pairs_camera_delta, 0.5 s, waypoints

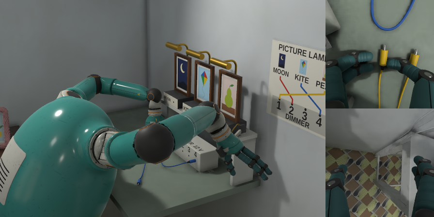R 263 197 1291, 57 78 26, 52 -9 -85, 126, tips 0 -75 146, 12 74 147, -12 74 147. L -26 175 1914, 6 99 15, -100 7 -4, 23, tips 0 20 129, 12 -20 131, -12 -19 131. Base. Camera 822, 0 -94 -34

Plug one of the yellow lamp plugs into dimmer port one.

R: thumb thumb_x=+0 thumb_y=+0 thumb_z=+0 | L: position x=+0 y=+4 z=+1 rotation rx=+0.0 ry=+0.0 rz=-0.1 grip=-1 thumb thumb_x=+0 thumb_y=-2 thumb_z=+0 index index_x=+0 index_y=+2 index_z=+0 middle middle_x=+0 middle_y=+0 middle_z=+0
